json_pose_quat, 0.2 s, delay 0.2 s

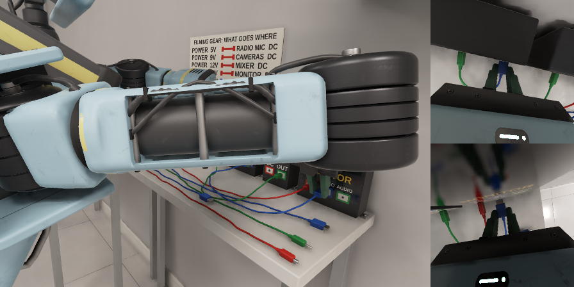R 610 -337 52, 39 -1 -92, -1 -100 0, 19. L 627 -84 51, 36 1 -93, 0 -100 -1, 19. Base. Camera 20 -603 309, 65 71 -25, 75 -66 5
{"right": {"position": [0.610, -0.337, 0.052], "rotation": [0.002, 0.980, -0.005, 0.197], "gripper": 0.019}, "left": {"position": [0.627, -0.084, 0.051], "rotation": [0.006, -0.983, 0.002, -0.183], "gripper": 0.019}, "base": [0.000, 0.000, 0.000]}

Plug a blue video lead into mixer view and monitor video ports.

{"right": {"position": [0.613, -0.338, 0.050], "rotation": [0.002, 0.981, -0.005, 0.195], "gripper": 0.000}, "left": {"position": [0.632, -0.083, 0.049], "rotation": [0.002, -0.981, -0.001, -0.193], "gripper": 0.000}}
